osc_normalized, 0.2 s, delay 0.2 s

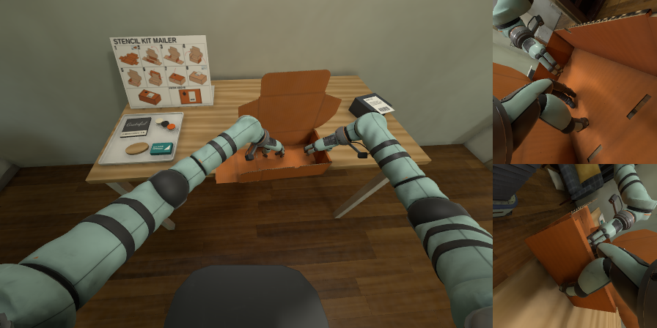R 579 -268 806, 32 6 -95, -11 99 3, 34, tips 13 16 104, 18 62 105, 4 62 105. L 574 -101 795, 21 0 -98, -7 100 -1, 39, tips 12 -18 104, 16 -80 106, 4 -60 106. Base. Head 0 46. Camera 144 2 1337, 58 0 -81, 0 -100 0

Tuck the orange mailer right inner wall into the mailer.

[-0.001, -0.008, 0.191, -0.019, 0.047, 0.001, -0.55, 0.000, -0.036, 0.000, 0.000, 0.030, 0.000, 0.000, 0.028, 0.000, -0.027, 0.044, 0.271, -0.013, 0.007, 0.083, -0.86, -0.001, 0.078, -0.008, -0.010, 0.054, 0.021, 0.000, -0.078, -0.006, 0.000, 0.000, 0.000, 0.000, 0.000]
